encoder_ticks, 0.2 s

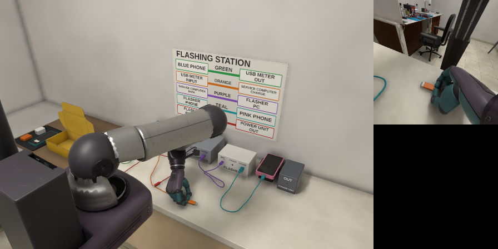R joints 21 93 49 82 109 -90 58, 423 -11 927, 7 -45 -89, -99 -11 -2, 0, tips 18 39 106, 19 55 108, 6 43 70, -10 40 62, -21 39 56. Torso joints 938. Base. Camera -258 -480 1723, 73 50 -47, 56 -83 -2
2283,3101,2605,2976,3289,1022,2710,0,18,39,106,19,55,108,6,43,70,-10,40,62,-21,39,56,938,0,0,2048

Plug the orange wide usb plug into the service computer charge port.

2288,3086,2612,2992,3296,1016,2715,0,19,45,103,20,49,105,6,43,67,-10,40,59,-20,40,55,938,0,0,2048
